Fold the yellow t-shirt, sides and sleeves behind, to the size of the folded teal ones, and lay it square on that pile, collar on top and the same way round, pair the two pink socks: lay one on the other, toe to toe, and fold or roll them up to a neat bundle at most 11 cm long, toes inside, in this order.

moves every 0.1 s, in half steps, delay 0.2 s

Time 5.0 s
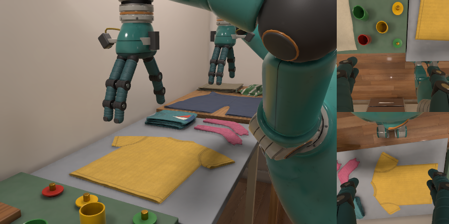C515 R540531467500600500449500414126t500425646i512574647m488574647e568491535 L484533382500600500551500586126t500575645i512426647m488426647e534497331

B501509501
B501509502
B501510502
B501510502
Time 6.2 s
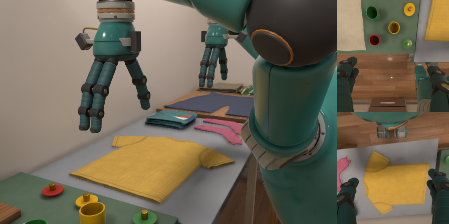C515 R532531456500600500450500413126t500425646i512574647m488574647e559491524 L477533370500600500550500587126t500575645i512426647m488426647e527497320

B501510501
B501510501
B501509502
B501508502
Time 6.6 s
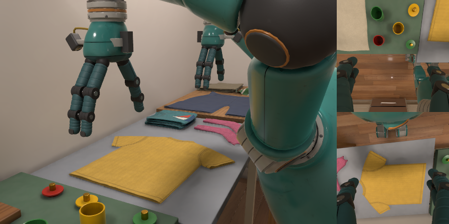C515 R529531453500600500450501413126t500425646i512574647m488574647e556491521 L475533366500600500549500587126t500575645i512426647m488426647e525497316

B501507501
B501507501
B501506501
B501506501
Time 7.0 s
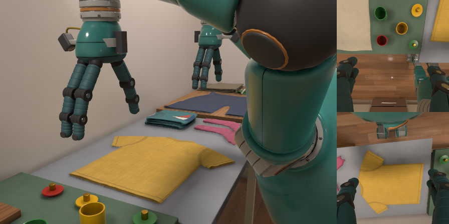C515 R526531449500600500451501413126t500425646i512574647m488574647e553491517 L473533363500600500549500587126t500575645i512426647m488426647e523497313

B501505501
B500504501
B500503500
hold
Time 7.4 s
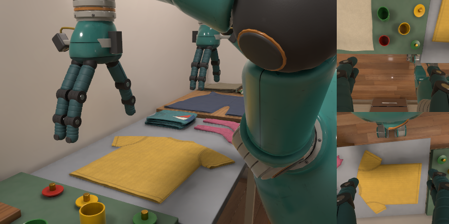C515 R525531447500600501451501413126t500425646i512574647m488574647e551491515 L471533361500600500548500587126t500575645i512426647m488426647e522497310

hold
hold
hold
hold
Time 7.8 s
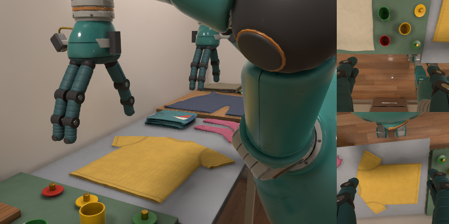C515 R524531447500600500451501413126t500425646i512574647m488574647e551491515 L471533360500600500549500587126t500575645i512426647m488426647e522497310

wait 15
B500500502
B500500513
B500500530
B500500544
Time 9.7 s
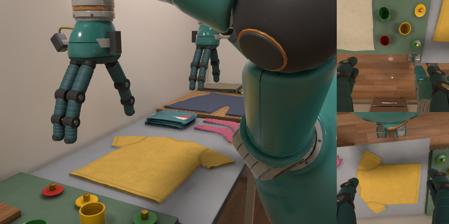C515 R524531447500600500451500413126t500425646i512574647m488574647e551491515 L471533360500600500548500588126t500575645i512426647m488426647e522497310

B500500548
B500500541
B500500524
hold
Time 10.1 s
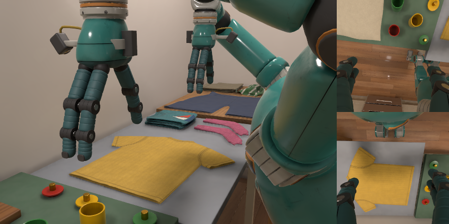C515 R520531438500600501463501407126t500425646i512574647m488574647e539491510 L479533345500600500537500593126t500575645i512426647m488426647e534497303

hold
hold
hold
hold
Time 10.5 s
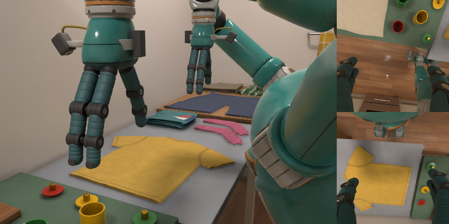C515 R520531436500600501465501406126t500425646i512574647m488574647e535491507 L480533342500600500534500594126t500575645i512426647m488426647e538497300

hold
L498502501500498500500
L496504500504494500500e493508495
L488508499506488499500e485518487
L482512500509482500500e477526485
L477516503513478498500e471534481
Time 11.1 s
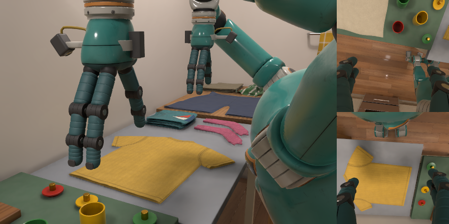C515 R520531436500600500465500406126t500425646i512574647m488574647e535491507 L480533343500600501532499595126t500575645i512426647m488426647e538497300

L472520507514472497500e462540481
L467524514515468495500e452546484
L460528524516464492500e442552486
L456530533516462488500e432554493
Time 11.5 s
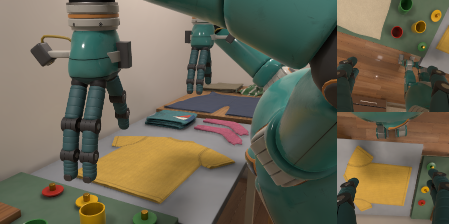C515 R520531436500600500465500406126t500425646i512574647m488574647e535491507 L475537343500600510517491598126t500575645i512426647m488426647e532504296

L455530544514462487500e426552503
L452530557511460486500e418552514
L455524571508460485500e414546524
L457522584505462482500e410536540
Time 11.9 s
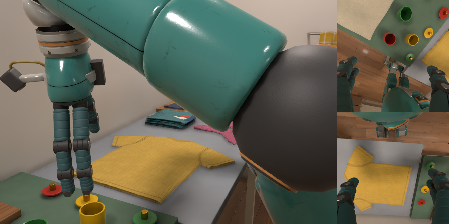C515 R520531436500600500465500406126t500425646i512574647m488574647e535491507 L466543351504598522488479597126t500575645i512426647m488426647e517516295

L457522595502462481500e410526553
L461518606497464481500e414518565
L470516611493466481500e419506575
L479510615488466486500e426492585
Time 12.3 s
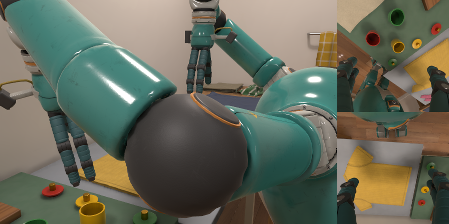C515 R520531436500600501465501406126t500425646i512574647m488574647e535491507 L457547368509596528459479588126t500575645i512426647m488426647e498524303

L485504614484468490500e438480591
L492502611482470495500e447474595
L495500603481472498500e459468594
L498498595481474503500e473460589
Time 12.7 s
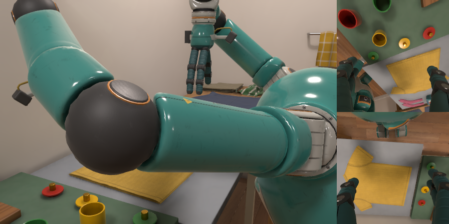C515 R520531436500600501465501406126t500425646i512574647m488574647e535491507 L453550392514596523436491577126t500575645i512426647m488426647e482523322

L499496583483476506500e483456584
L502494572484478508500e492458575
L503492561485480510500e497464566
L504492549487484511500e501470555
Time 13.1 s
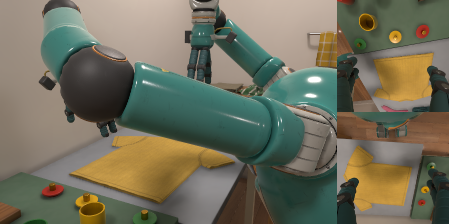C515 R520531436500600501465501406126t500425646i512574647m488574647e535491507 L452550412510599511423501564126t500575645i512426647m488426647e476515341

L502494537489486510500e504474545
L502494526493488508500e505478533
L502494517496492506500
L502498508
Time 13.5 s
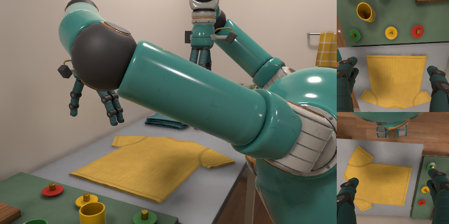C515 R520531436500600501465501406126t500425646i512574647m488574647e535491507 L453548423503600502415501553126t500575645i512426647m488426647e476508354

hold
hold
R496502506500502500500t500508500i500492500m500492500 L497502504t500492500i500509500m500509500
R491504513500506500500t500512500i500488500m500488500 L496502506t500488500i500512500m500512500
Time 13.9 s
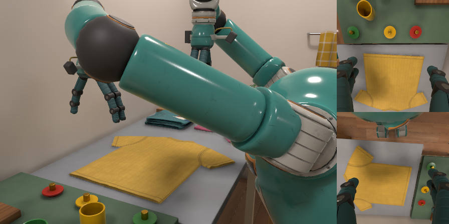C515 R520531436500600501465501406126t500425646i512574647m488574647e535491507 L453548425500600500413500550126t500575645i512426647m488426647e476506356

R486508522500510500500t500511500i500489500m500489500 L493504508t500489500i500511500m500511500
R485510528500514500500t500509499i500490499m500490499 L492508511t500491499i500511499m500511499
R479512535500516500500t500507500i500489500m500489500 L489510514t500493500i500511500m500511500
R475514539500518500500t500506500i500489500m500489500 L487510515t500494500i500511500m500511500
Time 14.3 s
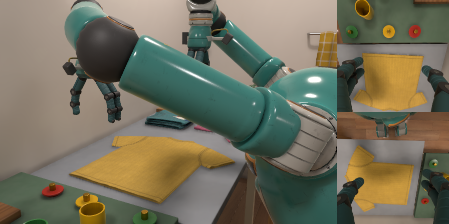C515 R518532440500600500460500408108t500437646i512562647m488562647e536492509 L452548427500600501413500550109t500564646i512438647m488438647e476506358

R471518545500522500500t500506500i500488500m500488500 L486512518t500494500i500512500m500512500
R466522553500524500500t500507500i500489500m500489500 L484514521t500493500i500512500m500512500
R463524561500528500500t500507500i500489500m500489500 L481516525t500493500i500512500m500512500
R458524565500532500500t500508500i500488500m500488500e519516535 L482518527t500492500i500512500m500512500
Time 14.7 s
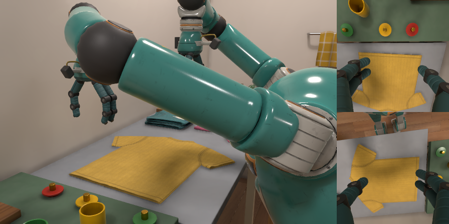C515 R512535448500600500447500415087t500444646i512549647m488549647e537495516 L449551430500600500413500550087t500556646i512452647m488452647e475508361

R458526568500532500500t500508500i500488500m500488500 L480520528498500501500t500491500i500512500m500512500
R454528569501532502500t500509500i500488500m500488500 L479522526t500491500i500512500m500512500
R454530569501534502500t500509500i500495500m500495500 L479522526t500491500i500505500m500505500
R453532568500534500500t500509500i500495500m500495500 L479522526t500491500i500505500m500505500
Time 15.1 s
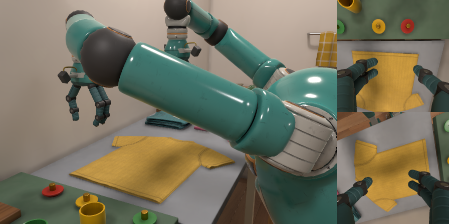C515 R503541463501600500429500430065t500453646i512535647m488535647e541500524 L445555436500600500413500550064t500546646i512465647m488465647e474510368

R454532565500532500500t500511500i500497500m500497500 L481522525t500488500
R455532567501534502500t500501500i500498500m500498500 L482524527t500499500i500502500m500501500
R453534568501534502500t500508498i500492498m500492498e508516516 L482526527t500492498i500508498m500508498
R452534566500534500500t500504500i500499500m500499500 L481526525t500496500i500501500m500501500
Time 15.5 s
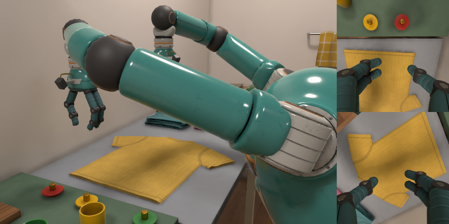C515 R493548477500600500414500450048t500465646i512530647m488530647e544506530 L441559442500600500413500550047t500535646i512471647m488471647e474513375

R453536563502532499500t500505500 L480526523t500493499i500504499m500504499
R451538564503532501500t500503500i500499500m500499500 L482526522t500487497i500507498m500508498
R452538561501534502500t500502500i500501500m500501500 L484528521t500499500i500498500m500498500
R452540561501534502500 L484530521i500496501m500496501
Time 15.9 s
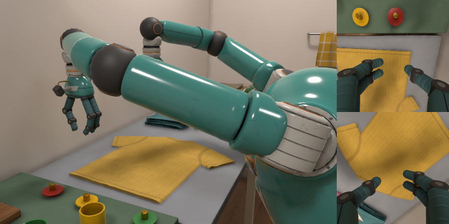C515 R483555491501600500404501472041t500469646i512527647m488527647e544510533 L437565447500600500413500550038t500529645i512475646m488475646e474517383

R451542560501534502500e488516499 L484530521
R451542560501534502500 L486532520
R450542558501532502500 L486534518
R450546556501532502500 L488534517
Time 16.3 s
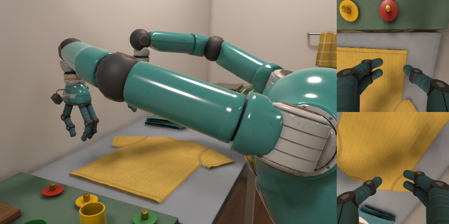C515 R473564504500600500400500498040t500471645i512527646m488527646e542515534 L433571452500600500413500550039t500529645i512473646m488473646e474521389

R450548552501532502500 L489534514
R452548548500532500500 L490536512
R454546543501530502500 L492532511
R459544538501526502500 L495530509
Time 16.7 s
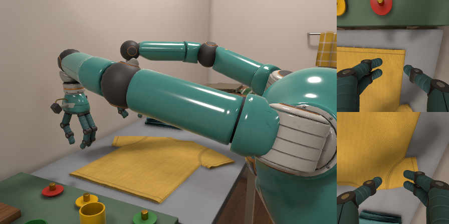C515 R462574516500600500402500522040t500471645i512528646m488528646e537520532 L431579455500600500413500550040t500529645i512473647m488472647e475526395

R465538533501522502500 L495528504
R470534526503520501500 L497524504
R474530520503518501500 L499520503
R478524515501514502500 L500516500
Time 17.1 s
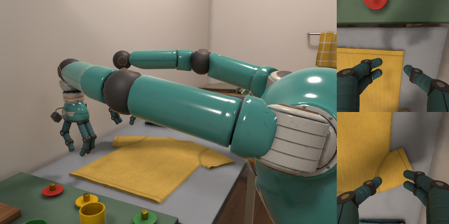C515 R454583524500600499408500540040t500471645i512528646m488528646e530526527 L430585457500600500413500550040t500529645i512473647m488472647e475530398

R484520512500510500500 L500514500
R488514508500508500500 L500508500
R493506504 L500504500
hold
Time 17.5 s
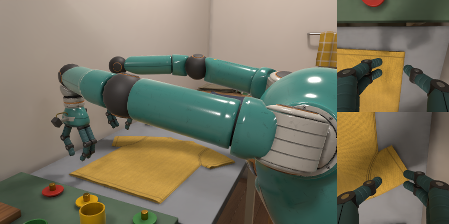C515 R450588527501600500413501549040t500471645i512528646m488528646e525531523 L430589457500600500413500550040t500529645i512473647m488472647e475532398

hold
R500506500 L500506500
R500514500e501500502 L501514502
R500524500e503500501 L501522502
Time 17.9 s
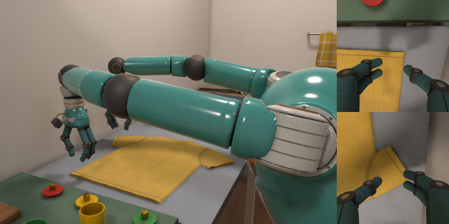C515 R449589527500600500413500550040t500471645i512528646m488528646e524532522 L430589457500600500413500550040t500529645i512473647m488472647e475532398

R499526498e503506501 L501526502
R497528499e500514500 L499528503
R498528501 L499530503
R498524501 L499524503
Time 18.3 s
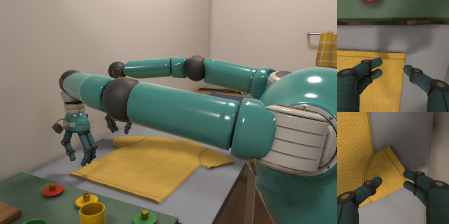C515 R449594527500600500413500550040t500471645i512528646m488528646e524532522 L430594457500600500413500550040t500529645i512473647m488472647e475534398

R500518500501500502500 L501518502
hold
hold
R500500500 L500500500
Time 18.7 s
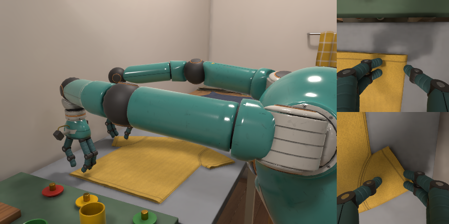C515 R449598527500600500413500550040t500471645i512528646m488528646e524535523 L430598458500600500413500550040t500529645i512473647m488472647e475537398

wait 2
R500502500 L500502500
R500504500 L500504500
R500506500 L500508500
R500508500 L500508500
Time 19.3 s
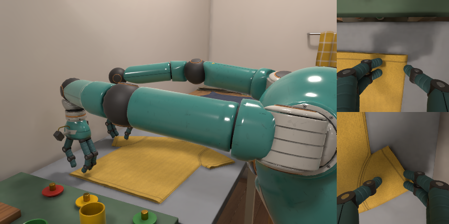C515 R449599527500600500413499550040t500471645i512528646m488528646e524535523 L430599458500600500413500550040t500529645i512473647m488472647e475537398

R500508500 L500506500
R500506500 L500506500
R500506500 L500508500
R500508500 L500508500
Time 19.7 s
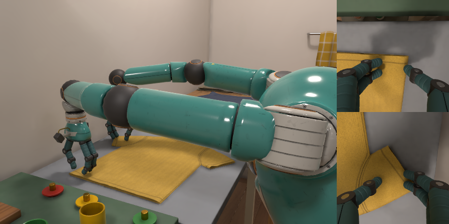C515 R449600527500600500413499550040t500471645i512528646m488528646e524536523 L430600458500600500413500550040t500529645i512473647m488472647e475537398

R500508500 L500506500
R500506500 L500506500
R500506500 L500508500
R500506500 L500508500
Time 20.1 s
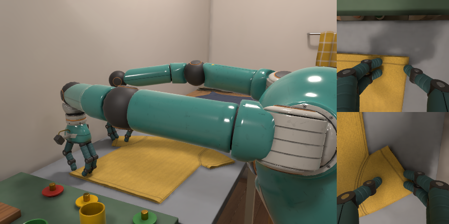C515 R449602527500600500413499550040t500471645i512528646m488528646e524537523 L430602458500600500413500550040t500529645i512473647m488472647e475538398

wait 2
Li500499500
R500506500 L500504500
Lm500499500
Ri500501500 L500506500
R500508500
L498506501i500498501m500498501
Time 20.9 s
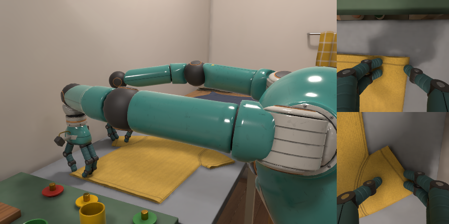C515 R449602527499600500413499550040t500471645i512528646m488528646e524537523 L430603458500600500413500550039t500529645i512473646m488473646e475539398

hold
hold
Rt500503500i500498500m500497500 Lt500497501i500502501m500502501
R502508499t500504500i500496500m500495500 L502508499t500496500i500504500m500504500
R504508498 L504508498t500495500i500505500m500504500
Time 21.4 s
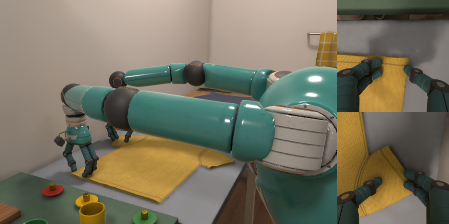C515 R449602527499600500413499550040t500471645i512528646m488528646e524537523 L430603458500600500413500550039t500529645i512473646m488473646e475539399

R505508497t500504500i500496500m500495500 L504506498t500495500i500505500m500505500
R505508497t500504500i500496500m500495500 L503506496t500495500i500504500
R505508497t500504500i500496500 L503508496t500495500i500504500m500504500
R505508497t500504500i500496500m500495500 L503508496t500495500i500504501m500504501
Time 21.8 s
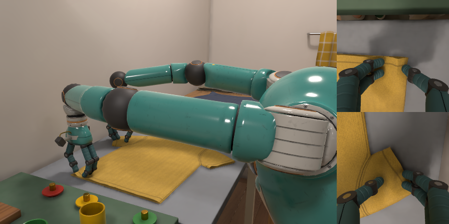C515 R450602526499600500413499550032t500475645i512525646m488524646e525537524 L431603457500600500413500550031t500525645i512477646m488477646e474539397

R505506497i500496500m500495500 L503506496t500495500i500504501m500504501
R505508497t500503501i500496501 L505508497t500495500i500504501m500504501
R505508497t500503501m500495500 L505508496t500495500i500505500m500504500
R505508496t500503501i500496501 L503508496t500495500i500505500m500504500
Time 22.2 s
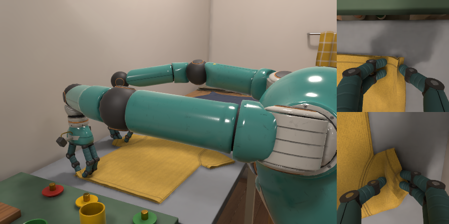C515 R451602526499600501413499550023t500480645i512521646m488519646e526536526 L432602457500600500413500550020t500519645i512482646m488481646e473538395

R505508496499500498500t500504500i500495500m500495500 L503506496t500495500i500504500m500504500
R507508496t500504500i500495500m500495500 L503508496t500495500i500504501m500504501
Rt500504500i500495500m500495500 L502508499t500495500i500504501m500504501
Rt500503501i500495500m500495500 Lt500495500i500504501m500504501
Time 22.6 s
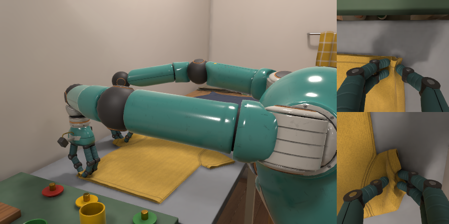C515 R452602525499600501413499550014t500484645i512516647m488514646e527536527 L433603456500600500413500550010t500513646i512487646m488487646e472537393

Rt500503500i500496500m500495500 L499508498t500494500i500505500m500505500
R500510500t500504500i500496500m500495500 Lt500494500i500506500m500505500
Rt500504500i500496500m500495500 L497508499t500493499i500506500m500506500
Rt500504500i500496500m500495500 Lt500498498i500507499m500506499
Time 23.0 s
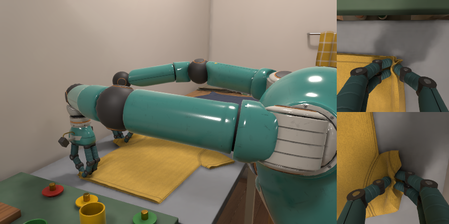C515 R453602525499600500413499550004t500489645i512511646m488509647e528536527 L434602456500600500413500550002t500510646i512491647m488490647e472537393

Rt500504500i500496500m500495500 Li500502499m500505499
Rt500499500i500495500m500494500 Lt500485493i500510495m500510495
Ri500495500m500499499 Lt500474487i500517491m500517491
Rt500500499i500494500 Lt500467480i500524487m500523487
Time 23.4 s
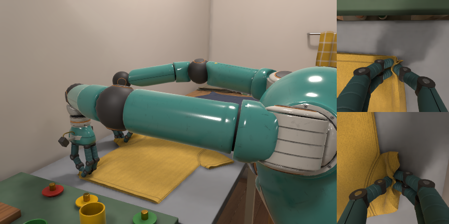C515 R453602525499600500413499550000t500490646i512508647m488506647e528536527 L434602456500600500413500550000t500510647i512494648m488492648e472537392

Ri500494499 Lm500522488
Rt500511495i500492496m500490496
R501510502t500522489i500485492m500482492
Rt500530482i500479487m500475487
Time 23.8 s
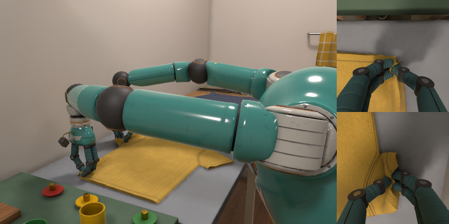C515 R452602525499600500413499550000t500489646i512504647m488506647e528535527 L433602456500600500413500550000t500506646i512494647m488495646e472537393

Rt500529483m500477487
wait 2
R501506502 L499506498
R501502502499500498500 L499504498
R501496502 L499502498
R502488499 L499498498
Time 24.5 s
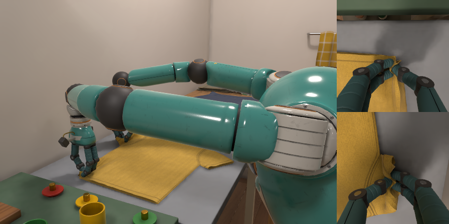C515 R453602525500600500413500550000t500491645i512503646m488504646e528536527 L434602456500600500413500550000t500506646i512494647m488495646e472537392

R505478497 L499494498501500502500
R509472496 L501490497502500504500
R513468491502500504500 L503488496504500509500
R521464488504500507500 L505486497507502514500
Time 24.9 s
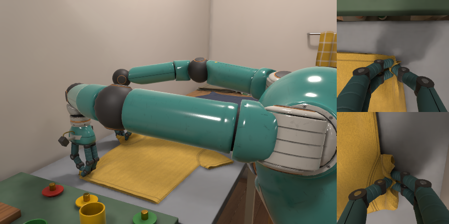C515 R453599524500600500413500550000t500491645i512503646m488504646e528534527 L433601456499600500413499550000t500506646i512494647m488495646e472536392

R526464485504500509500 L506484495508500516500
R531466482504500509500 L509486496510500515500
R536470478504500509500 L510488493510500515500
R540474476504500509500 L512488492509500518500
